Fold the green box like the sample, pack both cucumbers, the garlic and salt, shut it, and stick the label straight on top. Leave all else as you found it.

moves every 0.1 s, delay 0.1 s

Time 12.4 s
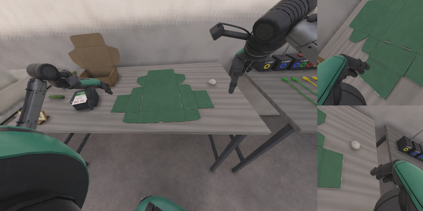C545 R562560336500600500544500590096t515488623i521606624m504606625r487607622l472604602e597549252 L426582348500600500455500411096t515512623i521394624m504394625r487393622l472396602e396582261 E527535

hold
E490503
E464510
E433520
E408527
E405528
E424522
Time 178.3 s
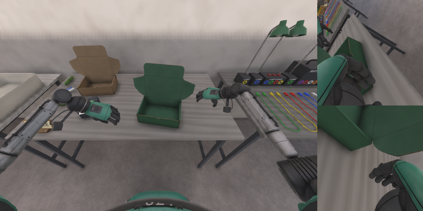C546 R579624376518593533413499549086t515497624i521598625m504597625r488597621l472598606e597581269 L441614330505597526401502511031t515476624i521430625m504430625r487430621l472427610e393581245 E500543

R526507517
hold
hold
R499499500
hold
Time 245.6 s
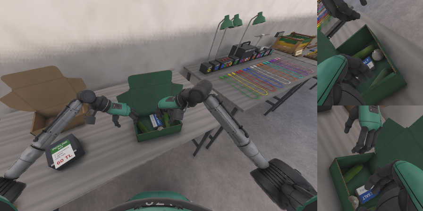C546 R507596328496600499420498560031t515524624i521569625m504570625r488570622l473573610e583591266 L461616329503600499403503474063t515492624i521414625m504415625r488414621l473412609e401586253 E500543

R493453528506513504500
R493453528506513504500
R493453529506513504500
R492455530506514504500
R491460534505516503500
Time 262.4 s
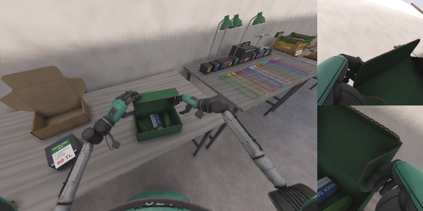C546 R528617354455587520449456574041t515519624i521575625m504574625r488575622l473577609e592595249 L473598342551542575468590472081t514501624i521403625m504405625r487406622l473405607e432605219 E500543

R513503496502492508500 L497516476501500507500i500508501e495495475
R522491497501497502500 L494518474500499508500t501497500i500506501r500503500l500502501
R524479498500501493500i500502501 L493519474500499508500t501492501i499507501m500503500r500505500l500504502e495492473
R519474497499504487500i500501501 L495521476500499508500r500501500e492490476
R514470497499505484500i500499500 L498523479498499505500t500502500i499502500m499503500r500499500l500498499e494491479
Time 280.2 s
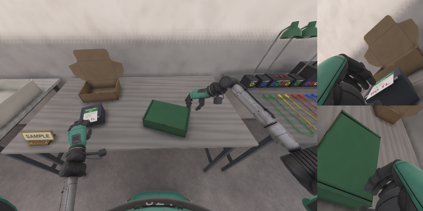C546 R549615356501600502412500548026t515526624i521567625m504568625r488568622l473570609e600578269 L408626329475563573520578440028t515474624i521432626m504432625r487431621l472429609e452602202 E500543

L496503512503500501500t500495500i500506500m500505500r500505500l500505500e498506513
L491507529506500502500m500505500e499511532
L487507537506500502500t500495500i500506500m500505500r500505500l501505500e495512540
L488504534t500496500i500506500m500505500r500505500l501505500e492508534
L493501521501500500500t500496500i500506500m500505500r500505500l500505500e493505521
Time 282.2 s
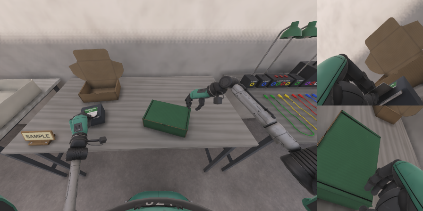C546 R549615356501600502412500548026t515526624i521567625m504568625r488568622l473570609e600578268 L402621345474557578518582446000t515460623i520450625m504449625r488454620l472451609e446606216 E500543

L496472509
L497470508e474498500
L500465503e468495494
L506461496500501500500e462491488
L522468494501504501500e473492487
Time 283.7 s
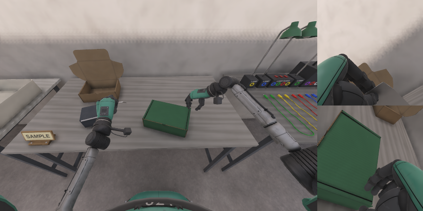C546 R549615356501600502412500548026t515526624i521567625m504568625r488568622l473570609e600578269 L452600351496555583501583445000t515460623i520450625m504449625r488454620l472451609e432605217 E500543

L554500504501509501500e502503517
L554498504501510500500e503502519
L554499504501510500500e502502522
L554499504501510500500e501501525
L554500504501510501500e500500528
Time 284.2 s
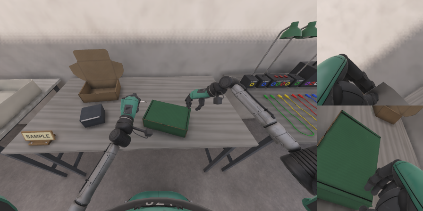C546 R549615356501600502412500548026t515526624i521567625m504568625r488568622l473570609e600578269 L479600353509554584491584447000t515460623i520450625m504449625r488454620l472451609e433606227 E500543

L554499504501510501500e503500529
L553499504500510501500e504498532
L554499504500510500500e504496535
L553499504501510500500e501493540
L538507503501507500500e501494529
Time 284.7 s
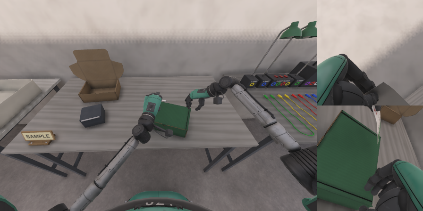C546 R549615356501600502412500548026t515526624i521567625m504568625r488568622l473570609e600578269 L508600356522553582481585450000t515460623i520450625m504449625r488454620l472451609e435605244 E500543

L518517502e500497514
L503523499e499500500
L498524494500501500500
L496524490
L495523486
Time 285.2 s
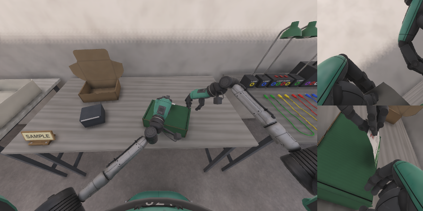C546 R549615356501600502412500548026t515526624i521567625m504568625r488568622l473570609e600578268 L515609355526553581479585452000t515460623i520450625m504449625r488454620l472451609e435604246 E500543

L495521485t502482493
L495519486
L496516488
L496513490
L498509494
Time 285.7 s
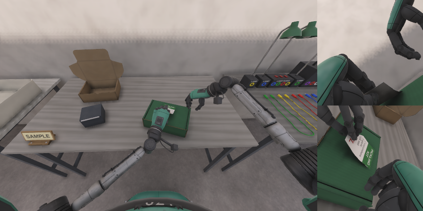C546 R549615356501600502412500548026t515526624i521567625m504568625r488568622l473570609e600578269 L512618348526552581479585452000t515460624i520450625m504449625r488454620l472451609e431604241 E500543

hold
hold
L500499500
hold
R494500502
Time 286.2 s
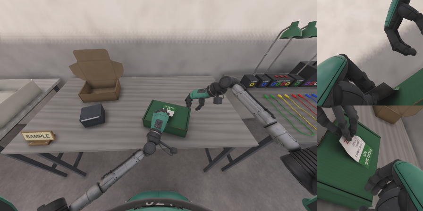C546 R549615356501600502412500548026t515526624i521567625m504568625r488568622l473570609e600578268 L512620347526553581479585452000t515460624i520450625m504449625r488454620l472451609e431604241 E500543

R478502509 L501500500500498500500
R462505515 L501500499500497500500
R453506519 L502500499500497500500
R453506519500499500500 L501500500500497500500
R454506518
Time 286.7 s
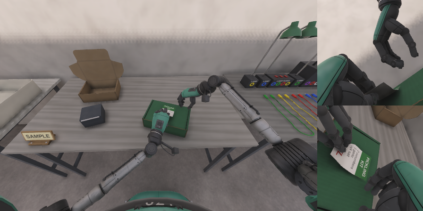C546 R534617362501600501412501547026t515526624i521567625m504568625r488568622l473570609e588579278 L512620347523553582480585451000t515460624i520450625m504449625r488454620l472451609e433605240 E500543

R458508516
R468514512
R481519507
R492520503501500501500
R498515500
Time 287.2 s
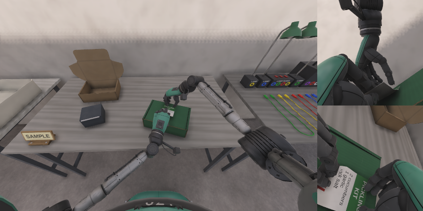C546 R518624368502600501411501547026t515526624i521567625m504568625r488568622l473570609e576579283 L513620347522553582481585451000t515460624i520450625m504449625r488454620l472451609e434605240 E500543

R501509499
hold
Rt501500501i500503501
hold
Ri500504501 Lt502483493m500503498
Lt501492497i500505498m500502499
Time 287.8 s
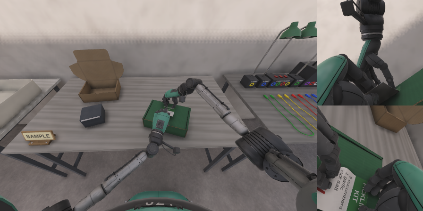C546 R517625369500600502411499547025t514527624i521565625m504568625r488568622l473570609e576580284 L512620347522553582481585451000t515460624i520450625m504449625r488454620l472451609e434605241 E500543

Ri501504501 L500499499t500501500i500499500m500499500
Ri501505501 Lt500501500r500499500l500499500
Lt500501500i500497501m500498500r500498500l500498500
Lt500501499i500493502m500497500r500497500l500497500
Rt501499500i500505501 Lt500502499i499491502m500495500r500495500l499495500
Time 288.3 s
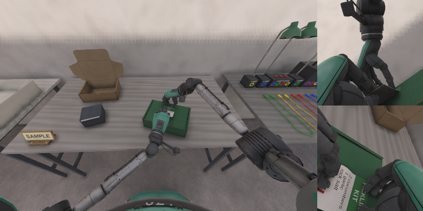C546 R517625369500600502412499547025t515527624i521566625m504568625r488568622l473570609e575579284 L512620347522553582481585451000t514464624i520450625m504448625r488452620l472450609e434605240 E500543

Rt501498500 L500500500t501509500i500486501m500489501r500486501l500487500
Ri500506501 Lt501514500i501485500m500487501r499483501l500483500
Ri500506502 Lt501514499i501490498l500487500
Lt501510499i501495499m500495500r500493501l501492500
Ri500507502 Li501498499
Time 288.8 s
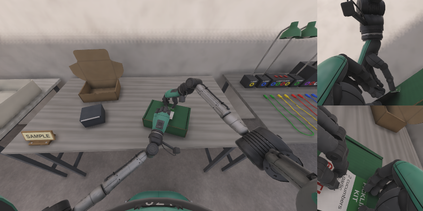C546 R517625369500600502411499546025t515526624i521565625m504568625r488568622l473570609e575580283 L512620347522552582481585451030t515479624i520434626m504434626r487434621l472432609e434605240 E500543

Lt501502500
Rt501499501i500508502 L499500497t501500500
Ri500509502 L499500494t501499500
L497500486t500498500
Rt501498501i500507501 L494500476499500500500t500498500
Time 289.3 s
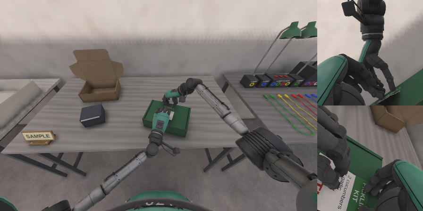C546 R517625369500600502411499546026t516527625i521568626m504568625r488568622l473570609e575580283 L512620346522552582481585451033t516480624i521433625m504433625r488433622l473430609e433605239 E500543

R502509499 L487498466t500498500
Rt498498500i500501499 L479494460498500500500t499498500
Rt498497500 L468491477496500501500t499497501e468491475
Rt497497500i500499499 L459488504494501502500t499496501
R502502500496500501500i500498500 L453488525493504502500
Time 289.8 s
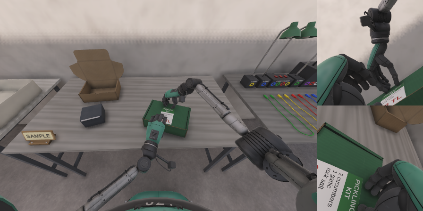C546 R517625369500600502412499547027t517528624i521572626m504568625r488568622l473570609e575580284 L502617333522556580480583448029t515477624i521433625m504433625r488433622l473430609e420602228 E500543

R502493499491500504500i500497500 L452489532493507502500
R497490485491500505500t498496501i500497500 L453491534492510502500
R489491465t499500500i500497500 L454491535492512501500
R489503463t501501500 L453492534492513501500
R494512479t501502500 L454492534492513501500
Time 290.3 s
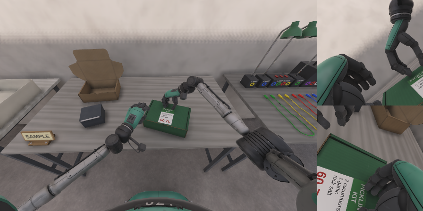C546 R514622359496600493412500547028t514524625i521568626m504568625r488568622l473570609e579582279 L479613347532566568469575442027t515474625i521433625m504433625r488433622l473430609e398587240 E500543

R499514494 L465495525494510501500
R500509500 L483498513
R500500499
R500492497m500501501
R496489485
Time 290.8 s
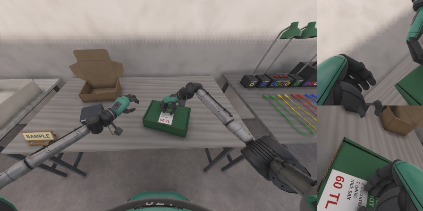C546 R513624356496600493412500547027t515526625i521567626m504567625r488568622l473570609e579584278 L468611355538570560462571441027t515474625i521433625m504433625r488433622l473430609e391579246 E500543

R490492469
R490504468
R494513482
R499514496 L500500500
R499509500
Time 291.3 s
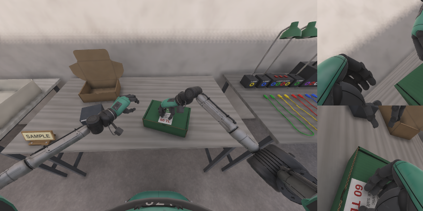C546 R510625346496600493412499547026t515526625i521567626m504567625r488568622l473570609e583587272 L468611356538570560462571441027t515474625i521433625m504433625r488433622l473430609e392579246 E500543

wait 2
Rt500501499
Rm500502501
R501505500
Rt500502500m500503502 L499501501
Rt500502500
Rt500502500
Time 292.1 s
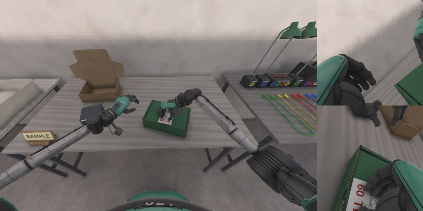C546 R510625346495600493412499547025t515527624i521567626m504566624r488568622l473570609e583587272 L468611356538570560462571441027t515474625i521433625m504433625r488433622l473430609e392580246 E500543

Rm500503503
Rt500502500
Rt500501500i500501500m499505503r500502500l500501500 Lm500499500r500499500l500499500
R505494497502500498500t500493500i500507500m499513502r500507500l500507500 Lt500506500i500494501m500494500r500493500l500494500
R511479494506500495500t500486500i500512500m500517502r500512500l500511500 Lt500512500i500488501m500488500r500489500l500489500
R522471490507500495500t500482500i500516500m500523500r500516500l500515500 Lt500516500i500484500m500484500r500484500l500484500
R534474486505500497500t500482500i500517500m500516499r500517500l500514499 Lt500517500i500483500m500483500r500483500l500483499
